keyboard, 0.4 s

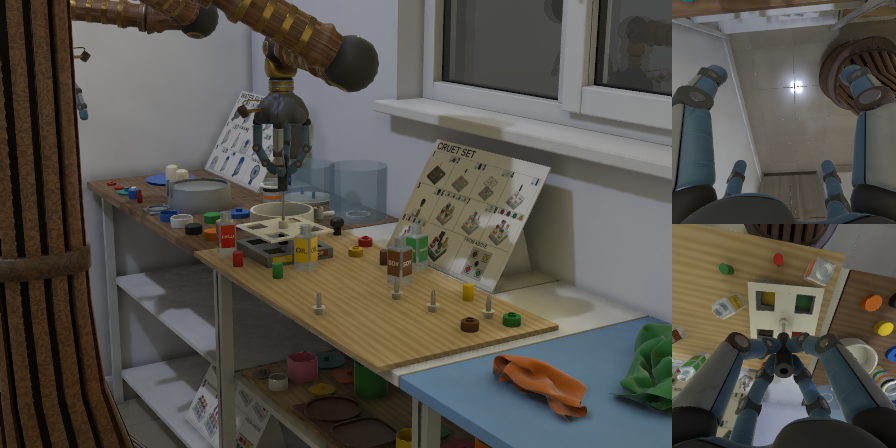R -127 473 2349, 0 100 0, 10 0 99, 18, tips 0 -20 178, 19 0 178, 0 18 178, -18 -1 178. L -772 389 2687, 0 100 0, 94 0 -33, 195, tips 0 110 179, 110 0 179, 0 -110 179, -110 0 179. Base. Camera 698, 0 25 97, 100 0 0

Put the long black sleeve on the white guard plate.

R> f57 s1 x15 thumb 0 0 1 index 1 -2 2 ring 1 0 0
